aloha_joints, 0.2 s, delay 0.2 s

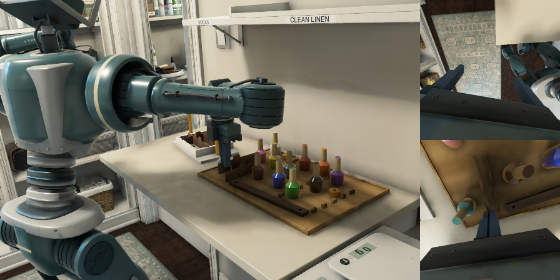R joints 65 84 -73 135 -98 86 77, 301 -315 59, 0 -1 -100, -44 -90 1, 2. L joints 145 74 -119 133 -63 98 -162, 290 282 231, 0 0 -100, -64 -77 0, 110. Torso joints 403. Base. Camera -594 -876 483, 78 53 -32, 54 -84 -8
[2.532, 1.290, -2.077, 2.329, -1.102, 1.714, -2.824, 1.00, 1.127, 1.463, -1.280, 2.363, -1.713, 1.508, 1.351, 0.02, 0.403, 0.000, 0.000, 0.000]

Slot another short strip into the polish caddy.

[2.532, 1.290, -2.077, 2.328, -1.103, 1.714, -2.824, 1.00, 1.276, 1.316, -1.141, 2.326, -1.528, 1.735, 1.461, 0.00, 0.403, 0.000, 0.000, 0.000]
